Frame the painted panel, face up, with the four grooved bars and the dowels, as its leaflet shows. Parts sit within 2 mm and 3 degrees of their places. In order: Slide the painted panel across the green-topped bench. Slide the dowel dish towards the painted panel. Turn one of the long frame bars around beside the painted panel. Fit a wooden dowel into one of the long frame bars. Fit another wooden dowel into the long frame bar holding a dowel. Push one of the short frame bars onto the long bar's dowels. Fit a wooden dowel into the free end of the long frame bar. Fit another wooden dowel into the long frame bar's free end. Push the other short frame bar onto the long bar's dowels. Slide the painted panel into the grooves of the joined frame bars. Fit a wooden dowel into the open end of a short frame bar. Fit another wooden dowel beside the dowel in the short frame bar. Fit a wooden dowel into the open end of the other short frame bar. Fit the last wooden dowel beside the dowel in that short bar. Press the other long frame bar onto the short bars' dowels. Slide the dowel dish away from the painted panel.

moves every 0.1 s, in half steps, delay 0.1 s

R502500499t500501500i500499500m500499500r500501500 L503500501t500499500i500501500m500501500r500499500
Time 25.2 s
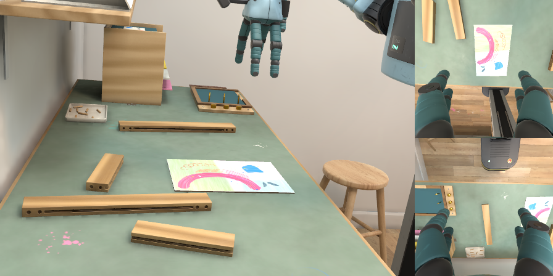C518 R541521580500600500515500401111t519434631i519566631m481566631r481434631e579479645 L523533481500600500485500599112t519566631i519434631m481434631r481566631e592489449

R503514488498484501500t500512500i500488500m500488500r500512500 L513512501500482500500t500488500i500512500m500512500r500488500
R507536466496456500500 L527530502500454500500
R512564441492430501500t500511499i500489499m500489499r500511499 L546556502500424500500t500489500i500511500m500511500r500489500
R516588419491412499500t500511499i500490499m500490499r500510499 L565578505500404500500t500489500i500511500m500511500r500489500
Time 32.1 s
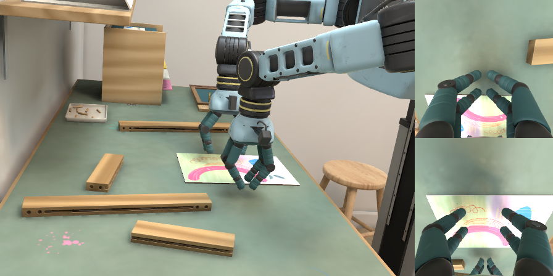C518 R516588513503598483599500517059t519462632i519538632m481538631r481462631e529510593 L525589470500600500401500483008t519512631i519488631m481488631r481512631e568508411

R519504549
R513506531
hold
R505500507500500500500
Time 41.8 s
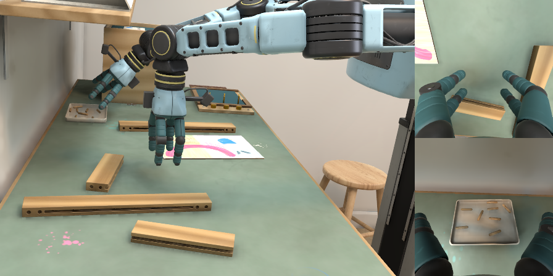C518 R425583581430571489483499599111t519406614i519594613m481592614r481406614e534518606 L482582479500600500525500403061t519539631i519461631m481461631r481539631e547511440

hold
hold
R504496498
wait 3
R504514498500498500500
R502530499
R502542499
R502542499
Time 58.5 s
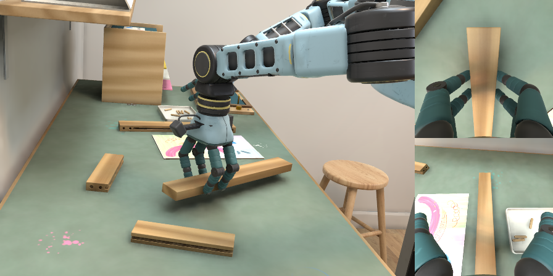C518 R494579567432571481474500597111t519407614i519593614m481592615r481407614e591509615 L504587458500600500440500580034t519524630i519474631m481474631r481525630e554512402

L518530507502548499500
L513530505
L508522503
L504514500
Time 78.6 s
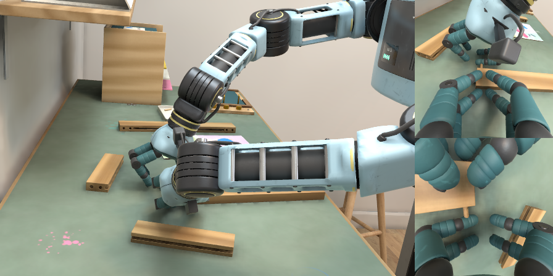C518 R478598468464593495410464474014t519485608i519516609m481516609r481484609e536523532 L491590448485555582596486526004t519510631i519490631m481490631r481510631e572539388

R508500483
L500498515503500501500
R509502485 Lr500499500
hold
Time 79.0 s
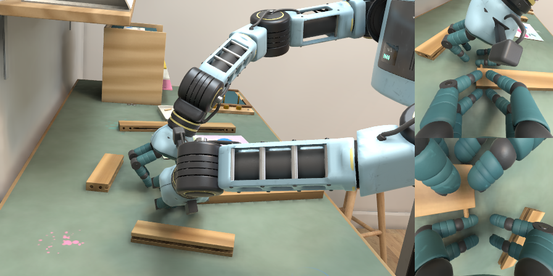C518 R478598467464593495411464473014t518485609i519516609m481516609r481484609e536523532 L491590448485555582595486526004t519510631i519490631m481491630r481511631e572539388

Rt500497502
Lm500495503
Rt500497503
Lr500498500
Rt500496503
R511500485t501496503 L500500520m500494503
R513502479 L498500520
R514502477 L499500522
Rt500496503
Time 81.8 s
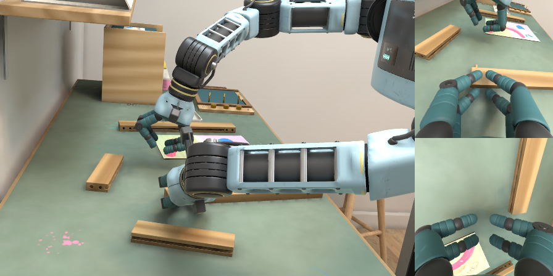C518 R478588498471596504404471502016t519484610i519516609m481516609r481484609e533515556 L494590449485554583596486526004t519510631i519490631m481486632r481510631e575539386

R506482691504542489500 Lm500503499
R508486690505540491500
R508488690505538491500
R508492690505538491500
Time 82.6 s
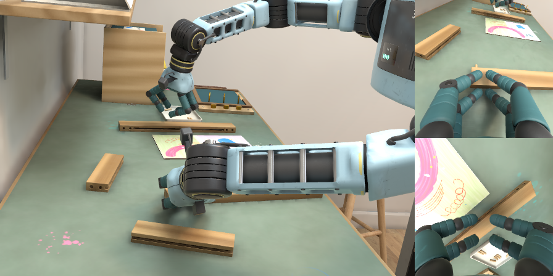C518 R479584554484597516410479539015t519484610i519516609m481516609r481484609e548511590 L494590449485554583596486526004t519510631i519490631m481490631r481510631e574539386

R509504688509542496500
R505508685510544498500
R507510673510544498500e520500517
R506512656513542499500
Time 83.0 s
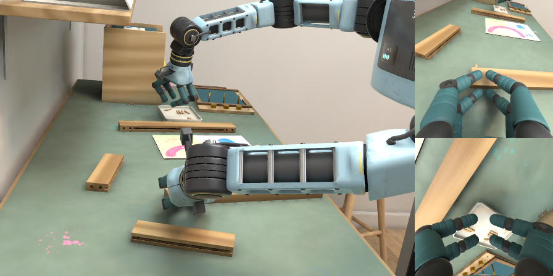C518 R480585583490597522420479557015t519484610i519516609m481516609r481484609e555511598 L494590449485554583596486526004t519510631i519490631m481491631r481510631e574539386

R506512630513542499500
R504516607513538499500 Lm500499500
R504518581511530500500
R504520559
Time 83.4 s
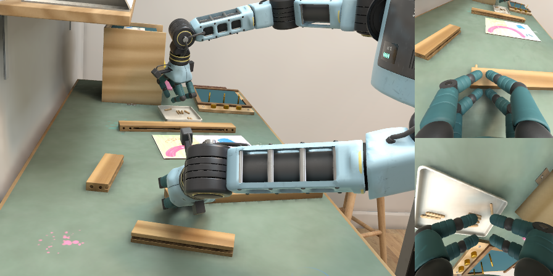C518 R481588608498596529437476574015t519484610i519516609m481516609r481484609e556512599 L494590449485554583596486526004t519510631i519490631m481491631r481510631e574539386

R502516536504510500500
R502508519503504501500
Lm500499501
hold
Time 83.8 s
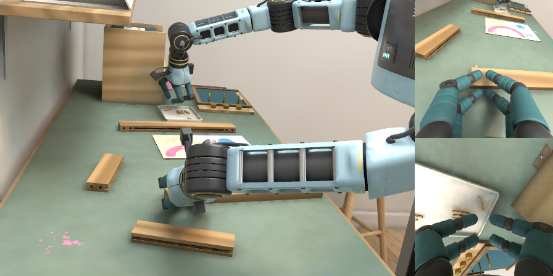C518 R481590614500595532441475577015t519484610i519516609m481516609r481484609e555514597 L494590449485554583596486526004t519510631i519490631m481491631r481510631e574539386

hold
R502516495501522502500 Lm500498501
R502532495501542502500
R502540495500542500500
R503536497500528500500 L502500499
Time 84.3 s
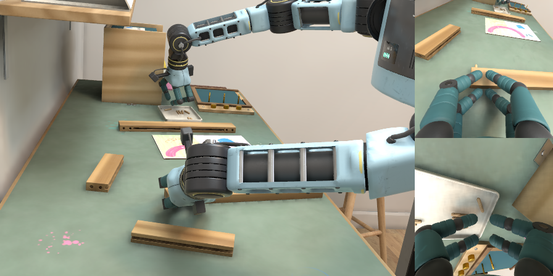C518 R481591614501595532445474579015t519484610i519516609m481516609r481484609e553515596 L494590449485554583596486526004t519510631i519490631m481490631r481510631e574539386

R503522497 Lm500498500
hold
R502502499501502502500
R502502499
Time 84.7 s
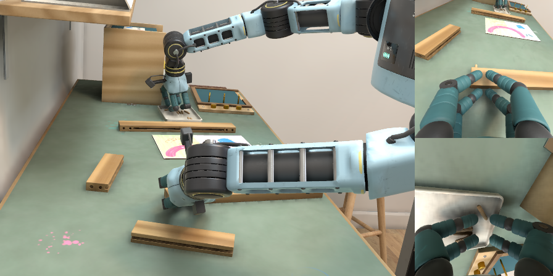C518 R481597614506595531458474587014t519485609i519516609m481516609r481484609e550518592 L494590449485554583596486526004t519510631i519490631m481490631r481510631e574539386

hold
Rt499498501
hold
Rt499503501i500495500m500495500r500505500
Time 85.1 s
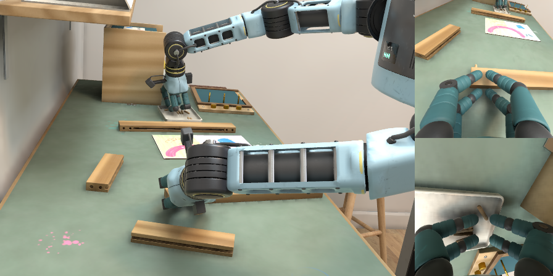C518 R481597614506595531459474587014t519485608i519516609m481516609r481484609e550518592 L494590449485554583596486526004t519510631i519490631m481490631r481510631e574539386

Rt500504501
Rt500504501i500495500m500495500r500505500 Lm500499501
Rt500505500i500495500m500495500r500505500
Rt500505500i500495500m500495500r500505500
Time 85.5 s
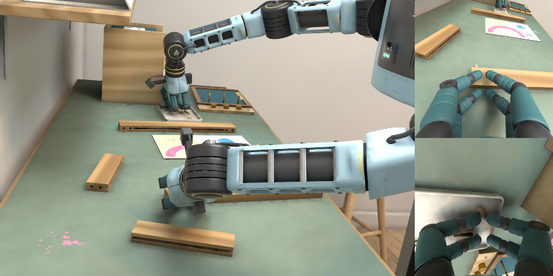C518 R481597614506595531459474587006t518489609i519512609m481512609r481489609e550518592 L494590449485554583596486526004t519510631i519490631m481490631r481510631e574539386

Rt500505500i500495500m500495500r500505500
Rt500504500i500495500m500495500r500505500
Rt500502499i500497498m500497498r500503498
Rt500502498i500496497m500497497r500504497
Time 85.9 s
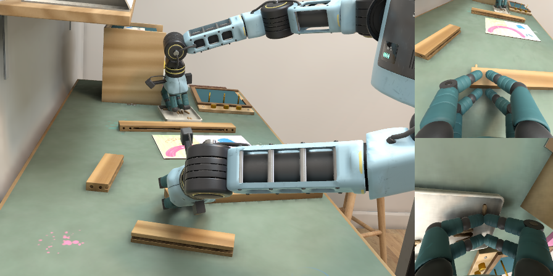C518 R481597614506595531459474587000t518494610i519507610m481507610r481494610e550518592 L494590449485554583596486526004t519510631i519490631m481490631r481510631e574539386

Rt500504497i500494496m500494496r500506496
Ri500493495m500494496r500506496
Rr500506496
Rt500505497i500492494m500493495r500507495
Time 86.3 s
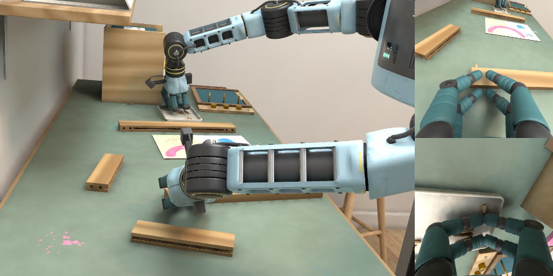C518 R481597614506595531459474587000t518494609i519507609m481506609r481495609e550518592 L494590449485554583596486526004t519510631i519490631m481490631r481510631e574539386

hold
Rt500505496i500491493m500492494r500508494
R502494499
R502488499t500506496i500490492m500491494
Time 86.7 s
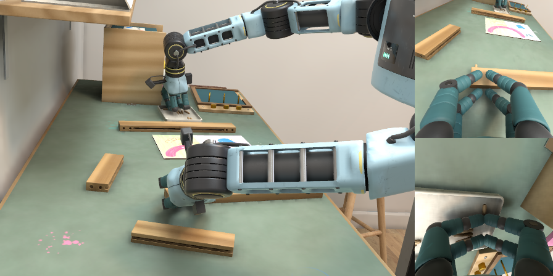C518 R481597614506595531459474587000t518494609i519507610m481506609r481495609e550518592 L494590449485554583596486526004t519510631i519490631m481490631r481510631e574539386

R502476499t500506495i500489491m500491493r500509493
R502468495500498500500
R503458472497488499500t500507495i500488490m500490492r500510492
R505452441497476497500
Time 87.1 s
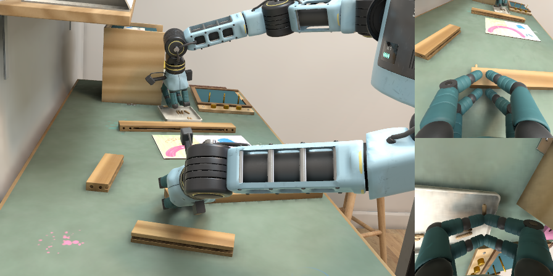C518 R481594613506595531458474587000t519494609i519507610m481505608r481495609e551517593 L494590449485554583596486526004t519510631i519490631m481490631r481510631e574539386

R506452397493462494500t500508494i500487489m500489491r500511491 Lm500498500
R509460363491450493500
R511470337491444493500i500486488m500488490r500512490
R511478323491444495500e483484486
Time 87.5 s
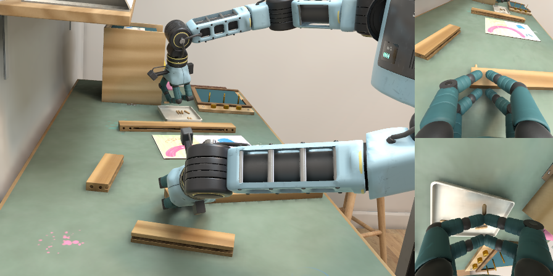C518 R482588601502595530444477580000t519494609i519507610m481505608r481495609e553513596 L494590449485554583596486526004t519510631i519490631m481490631r481510631e574539386

R511486317494446496500 Le495496498
R510490315494450496500
R512494314494452496500 Lm500499501
R512498314494454496500 Lm500499501
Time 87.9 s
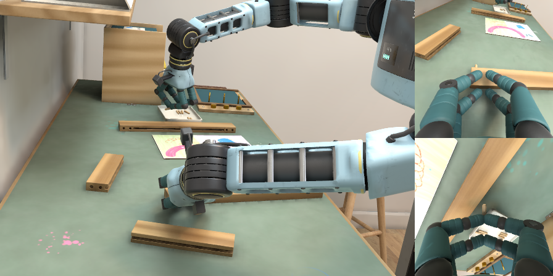C518 R483585570496596526421481558000t519494609i519507610m481505608r481495609e550511593 L494590449485554583596486526004t519510631i519490631m481490631r481510631e574539386

R512502314497454497500
R512504314497456497500
R513506316497456499500
R511508317497456499500
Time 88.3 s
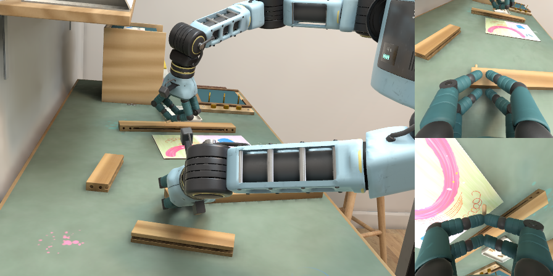C518 R484585541491597523409483537000t519494609i519507610m481505608r481495609e542511583 L494590449485554583596486526004t519510631i519490631m481490631r481510631e574538386

R512512319498454501500
R512514319498454501500
R513518318498452501500
R512522321500450500500
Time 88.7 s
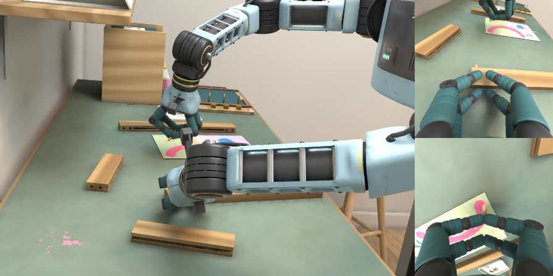C518 R485587513487597520402484514000t519494609i519507610m481505608r481495609e535513566 L494590449485554583596486526004t519510631i519490631m481490631r481510631e574538386

R513524331501448502500
R512526349501448502500
R510528376502452504500 Lm500499501
R510528400502458504500
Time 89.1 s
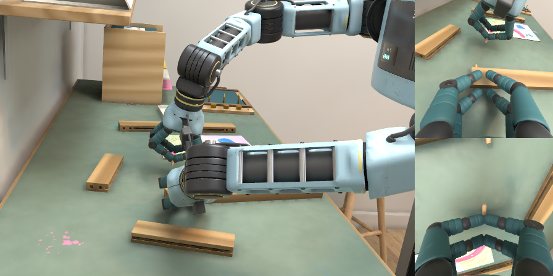C518 R487591487482597517402484487000t519494609i519507610m481505608r481495609e533517544 L494590449485554583596486526004t519510631i519490631m481490631r481510631e574538386

R508532427500470504500
R506532447499482503500i500486487
R504528468 Lm500499500
R504520483
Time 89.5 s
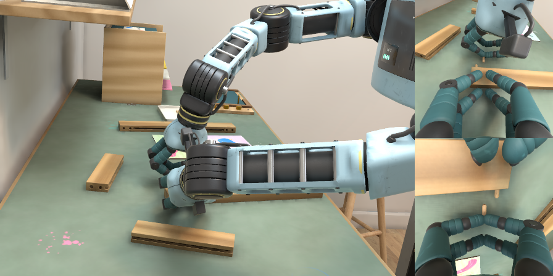C518 R488596474478597514406483472000t519494609i519507610m481505608r481495609e536520532 L494590449485554583596486526004t519510631i519490631m481490632r481510631e574538386

R502510495
hold
R502502504
hold
hold
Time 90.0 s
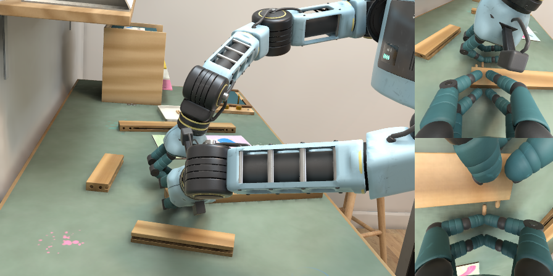C518 R488598473478597513406482471000t519494609i519507610m481505608r481495609e537522529 L494590449485554583596486526004t519510631i519490631m481490631r481510631e574538386

R502496499500498500500
R503490497502494499500 L502500504
R503488492
R506490489
R505494487
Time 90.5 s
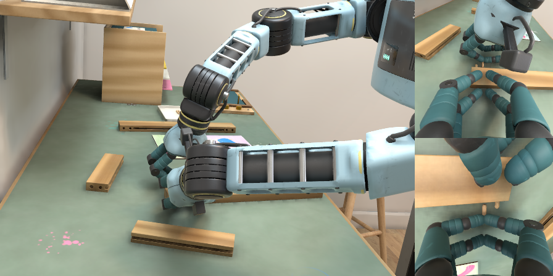C518 R488597472478597513407483469000t519494609i519507610m481505608r481495609e537521529 L494590449485554583596486526004t519510631i519490631m481490631r481510631e574538386

R506498489
R506500489
R505500491
R507498491t500507495i501485486
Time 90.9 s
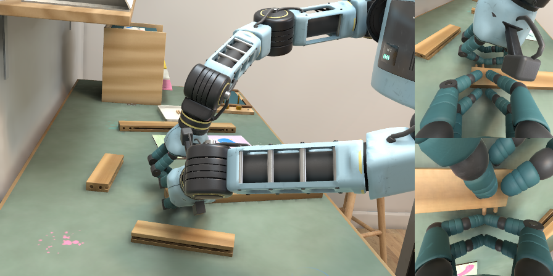C518 R488597470478597514407483468000t519494609i519507610m481505608r481495609e537521526 L494590449485554583596486526004t519510631i519490631m481490631r481510631e574538386

R506498489
Lm500499500
R506498493498500501500
Rt500508493i500489491 Lm500499501
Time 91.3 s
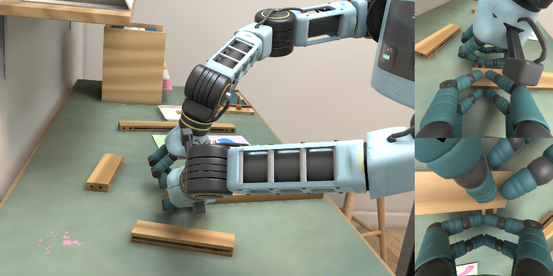C518 R489597468478597513407483468000t519495609i519504607m481505608r481495609e538522525 L494590449485554583596486526004t519510631i519490631m481491631r481510631e574538386

hold
hold
R501500502i500489491 Lm500498501
hold
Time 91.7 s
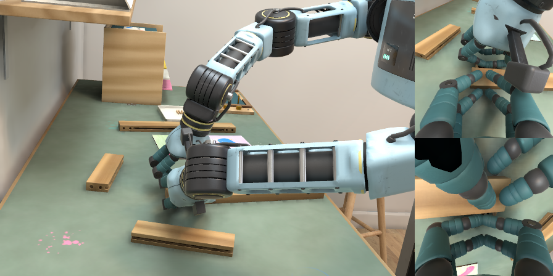C518 R489597468478597513407483468000t519494609i519504608m481505608r481495609e538522525 L494590449485554583596486526004t519510631i519490631m481491631r481510631e574538386

hold
Rt500505496i500493495m500492494r500508494
Rt500502498i500498498m500497497r500503497
Rt500500499i500501500m500500499r500500499
Rt500500499m500500499
R502498506i500500499
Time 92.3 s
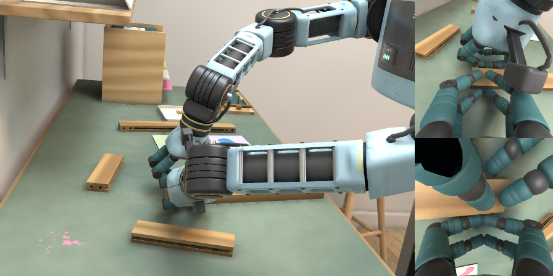C518 R489597468478597513407483469000t519494609i519506608m481506609r481494609e538522525 L494590449485554583596486526004t519510631i519490631m481491631r481510631e574538386

Lm500497501
hold
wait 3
Rt500498500i500502500m500502499r500498499
Rt500493500i500508501m500507500r500492500
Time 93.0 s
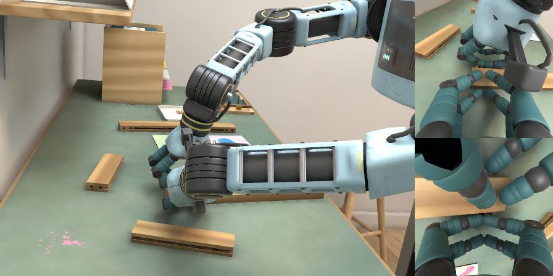C518 R489597468478597513407483469000t519493609i519507608m481507609r481494609e538522525 L494590449485554583596486526004t519510631i519490631m481490631r481510631e574538386

Rt500490500i500511501m500510500r500489500 Lm500497501
Rm500509501r500491501
hold
Ri500503501m500502500r500498500
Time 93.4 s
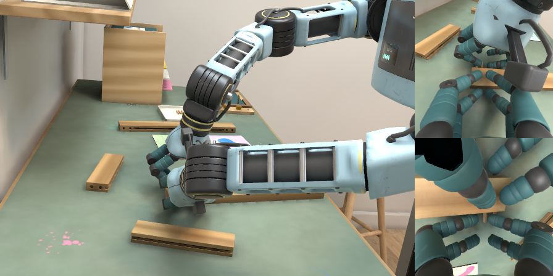C518 R489597468478597513407483469014t519484609i519515608m481515609r481484609e538522525 L494590449485554583596486526004t519510631i519490631m481490631r481510631e574538386

Lm500497501
R501500506m500499500r500501500
R497498519t500501500
R492498532i500500501
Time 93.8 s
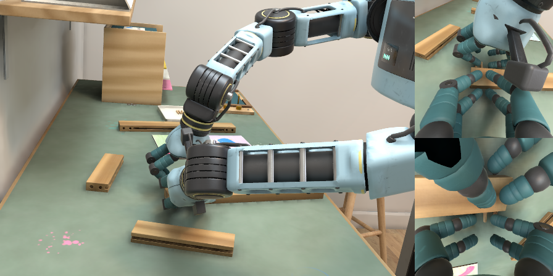C518 R489597468478597513407483469017t519483609i519517608m481517609r481483609e538522525 L494590449485554583596486526004t519510631i519490631m481490631r481510631e574538386

R486500532495500504500i500500502
R481502526489500509500i500499500
R478504514482498514500 Lm500496501
R476506506477498517500
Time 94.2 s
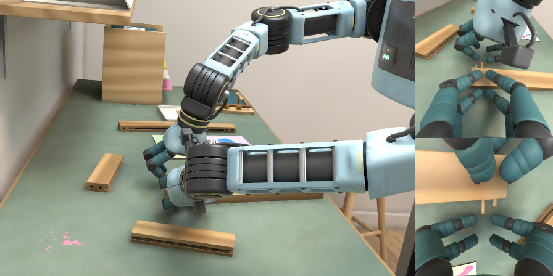C518 R486597472475596510407479469016t519484609i519517609m481516609r481484609e536521530 L494590449485554583596486526004t519510631i519490631m481490631r481510631e574538386

R476508499475498517500
R479508496475498517500
R485506491 L500500504
R494504487 L499500507
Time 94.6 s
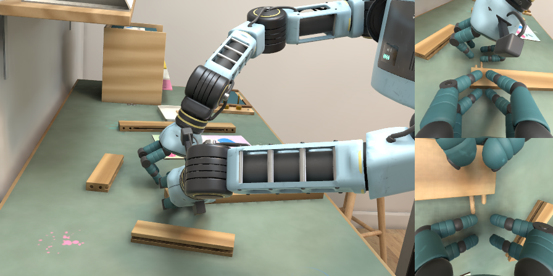C518 R482598472466594498410467472016t519484608i519516609m481516609r481484609e535522537 L494590449485554583596486526004t519510631i519490631m481490631r481510631e574538386

R502502484495500504500t500500501 L498500510m500497502
R506502482 L498500512
R508502483 L498500512
R508502483500500500500 L498500512
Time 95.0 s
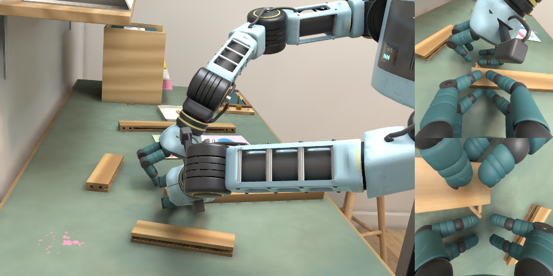C518 R482598469464593495411464473014t519485608i519516609m481516609r481484609e535522537 L494590450485554583596486526004t519510631i519490631m481490631r481510631e574538386

R508502483t500498502 L498500512
R508500483 L498500512
R505500487t500497502
Lm500497501
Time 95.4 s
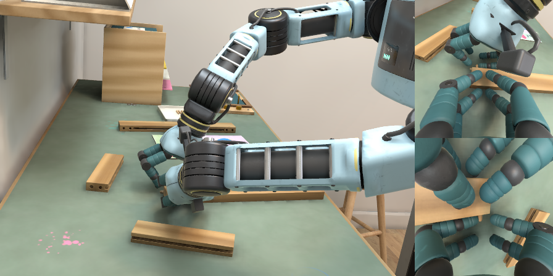C518 R483598467464593495411464472014t519485608i519516609m481516609r481484609e535522535 L493590451485554583595486526004t519510631i519490631m481490631r481510631e573538387

Rt500497502
R507502491
Lr500500501
Rt500497503
hold
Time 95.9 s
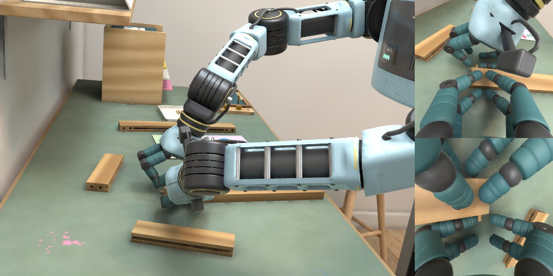C518 R482598467464593494411464472015t518484608i519516609m481516609r481484609e535522535 L494590450485555582595486527004t519510631i519490631m481490631r481510631e573538387

hold
R508500492
R506498493
R503498503
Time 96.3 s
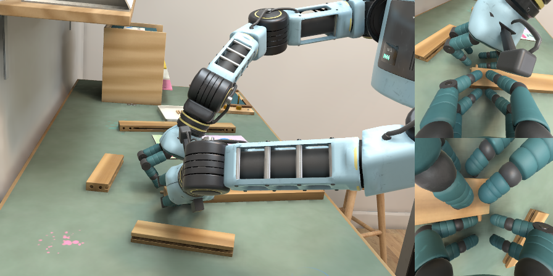C518 R483598467464593494411464472015t518484609i519516609m481516609r481484609e535522535 L494590450485555582595486526004t519510631i519490631m481490631r481510631e573538387

R501500513
R498500525
R495500535
R491500541 Lm500498501
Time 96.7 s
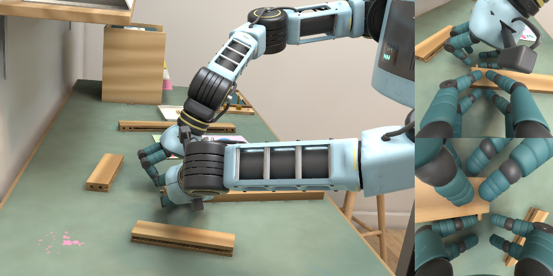C518 R482598468464593494411464472016t518483610i519516609m481516609r481484609e535522536 L493590451485554583596486526004t519510631i519490631m481489631r481510631e573538387

R491502541
R493502529
Rt500498501 Lm500499501
hold
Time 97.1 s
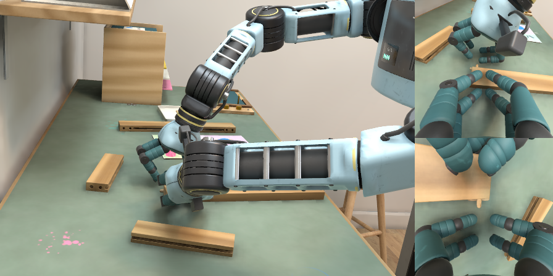C518 R481598474464593494411464473016t518483610i519516609m481516609r481484609e534521541 L493590451485554583596486526004t519510631i519490631m481489631r481510632e573538387

Rt501498500
Rt501499500 Lm500499500
hold
Lm500499500
hold
Lr500500499
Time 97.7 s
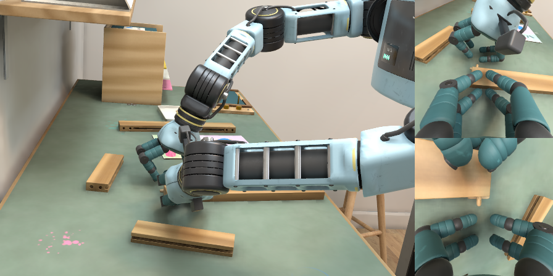C518 R481598474464593494411464473016t519483609i519516609m481516609r481484609e534521542 L493590451485554583596486526004t519510631i519490631m481489631r481510632e573539387

hold
Rt499499501
Lm500500501
R504500505 Lm500501500
R521498508 Lm500501500
R540494511501500497500t500500501 Lm500500499
R553496506505504481500
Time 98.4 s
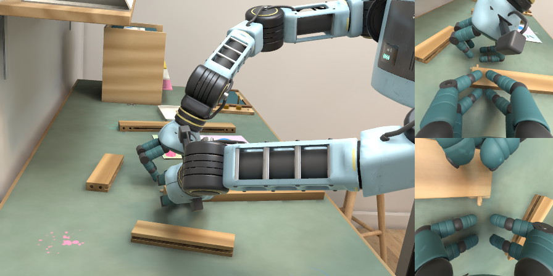C518 R481598474464593495411464473016t518483609i519516609m481516609r481484609e534521542 L493590451485554583596486526004t519510631i519490631m481490631r481510631e573539387

R558500497512506462500t500500501
R560504487516508445500t500501500 L504496498
R560506483516508441500t500501499 L504492494m500500501
R547504482511508454500
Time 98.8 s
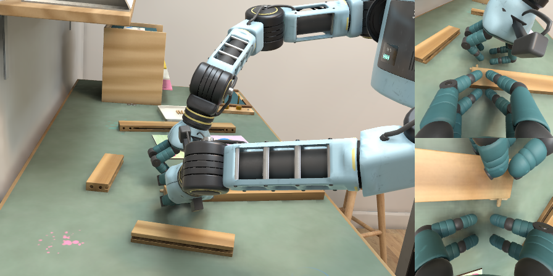C518 R490598475478598500406479474016t518483610i519516609m481516609r481484609e534521540 L493590452485554583596486526004t519510631i519490631m481490631r481510631e573539387

R532502484506504473500
R516498487502500488500 L504494498500498500500
R507498486501494497500 L506496493500494500500
R505498481500488500500 L512498482500488500500
